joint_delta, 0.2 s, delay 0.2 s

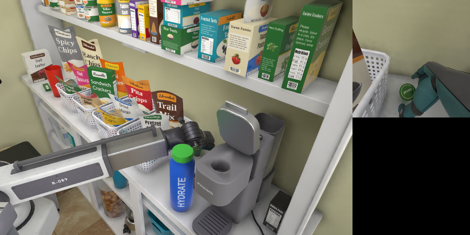R joints 72 97 171 32 -65 -8, 393 -661 57, 40 23 -89, 49 -87 0, 44, tips 15 5 122, 15 91 122, 6 37 87, -9 31 78, -18 32 70. Torso joints 664. Camera -453 -564 753, 84 0 -55, 1 -100 1

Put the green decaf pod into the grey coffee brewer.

R501486500511508487496t500502500i500498500m500500501r500500499l500500501
